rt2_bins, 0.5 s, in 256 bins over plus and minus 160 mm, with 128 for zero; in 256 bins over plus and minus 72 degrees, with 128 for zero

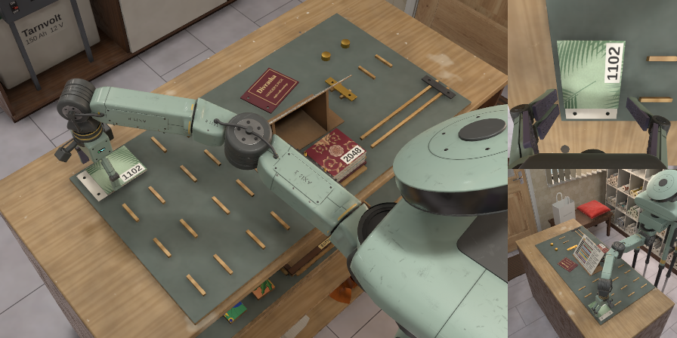R 886 187 47, 0 0 -100, -99 11 0, 108. Base. Camera 31 569 1198, 41 -44 -80, -74 -68 -1

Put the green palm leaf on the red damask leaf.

0 129 128 125 128 128 128 26 128 128 128
